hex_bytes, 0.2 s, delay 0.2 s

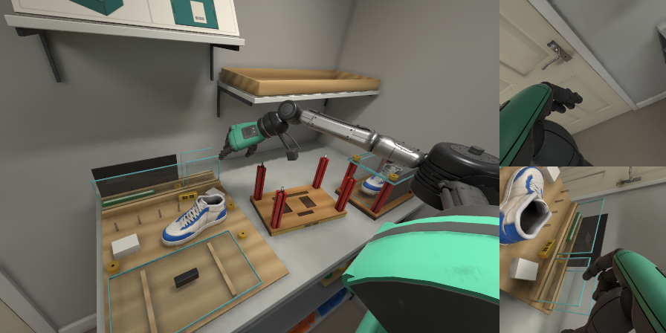R -19 313 568, -23 81 54, -93 -2 -37, 49, tips 15 3 124, 15 90 126, 6 43 74, -10 40 66, -21 39 60. L -469 121 7, 0 100 0, 66 0 -75, 96, tips 15 12 123, 21 -106 124, 4 -106 125, -13 -107 122, -28 -104 102. Base. Head -42 26. Camera 491, 5 52 85, 100 -9 0

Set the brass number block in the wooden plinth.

8939C892E8018738087D8800800800800800800800800800800800800800800800800800800800800800000800800800800800800800800800800800800800800800800800800800800
